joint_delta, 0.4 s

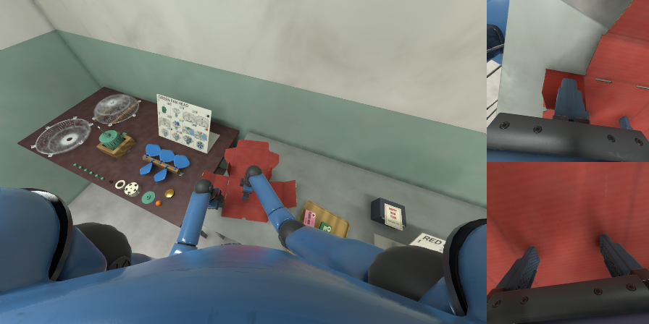R joints -27 15 66 9 -76 -61, 471 18 17, 1 17 -99, -100 7 0, 94. L joints -5 -11 105 11 -93 -87, 359 148 63, -1 -18 -98, 100 -6 0, 0. Torso joints 777. Base. Camera 95 4 911, 54 4 -84, 7 -100 0

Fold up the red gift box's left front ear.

R501502476503523496500 L356525428425553636500 T499 B500500500
